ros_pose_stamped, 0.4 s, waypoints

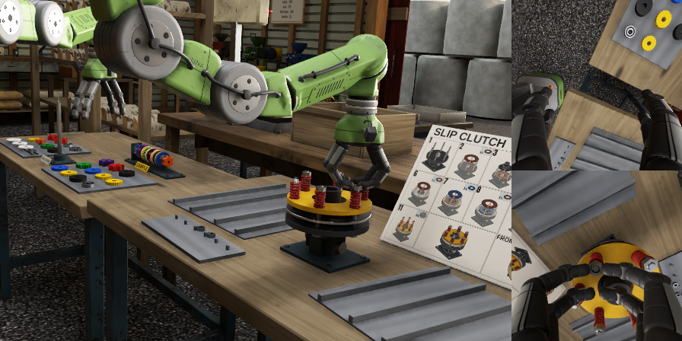R 546 -390 979, 0 0 -100, -63 78 0, 13, tips 18 -15 130, 18 14 130, -18 10 129, -18 -10 129. L 622 416 1036, 1 0 -100, 100 9 1, 126, tips 19 74 147, 18 -74 147, -18 -74 146, -18 74 147. Base. Camera -482 -799 1250, 83 52 -22, 54 -84 6
right_pose: {position: {x: 0.5462, y: -0.3896, z: 0.9793}, orientation: {x: -0.335, y: 0.942, z: -0.002, w: 0.001}}
right_gripper: {position: 0.0131}
right_thumb: {thumb_x: 0.0181, thumb_y: -0.0153, thumb_z: 0.1299}
right_index: {index_x: 0.0184, index_y: 0.0139, index_z: 0.1297}
right_middle: {middle_x: -0.0184, middle_y: 0.0102, middle_z: 0.1287}
right_ring: {ring_x: -0.0184, ring_y: -0.0103, ring_z: 0.1286}
left_pose: {position: {x: 0.6224, y: 0.4155, z: 1.0358}, orientation: {x: 0.675, y: 0.737, z: 0.002, w: 0.002}}
left_gripper: {position: 0.1261}
left_thumb: {thumb_x: 0.0185, thumb_y: 0.0736, thumb_z: 0.1468}
left_index: {index_x: 0.0184, index_y: -0.0741, index_z: 0.1468}
left_middle: {middle_x: -0.0184, middle_y: -0.0744, middle_z: 0.1464}
left_ring: {ring_x: -0.0184, ring_y: 0.0741, ring_z: 0.1467}
base: {forward: 0.0000, left: 0.0000, turn_left: 0.000}

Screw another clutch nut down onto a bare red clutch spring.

right_pose: {position: {x: 0.5495, y: -0.4047, z: 0.9784}, orientation: {x: 0.107, y: 0.994, z: -0.002, w: 0.000}}
right_gripper: {position: 0.0000}
right_thumb: {thumb_x: 0.0182, thumb_y: -0.0122, thumb_z: 0.1285}
right_index: {index_x: 0.0164, index_y: 0.0101, index_z: 0.1279}
right_middle: {middle_x: -0.0184, middle_y: 0.0103, middle_z: 0.1286}
right_ring: {ring_x: -0.0184, ring_y: -0.0104, ring_z: 0.1285}
left_pose: {position: {x: 0.6221, y: 0.4157, z: 1.0360}, orientation: {x: 0.675, y: 0.737, z: 0.002, w: 0.002}}
left_thumb: {thumb_x: 0.0183, thumb_y: 0.0728, thumb_z: 0.1476}
left_index: {index_x: 0.0184, index_y: -0.0734, index_z: 0.1470}
left_middle: {middle_x: -0.0184, middle_y: -0.0745, middle_z: 0.1463}
left_ring: {ring_x: -0.0184, ring_y: 0.0746, ring_z: 0.1462}
base: {forward: -0.0002, left: -0.0001, turn_left: 0.000}
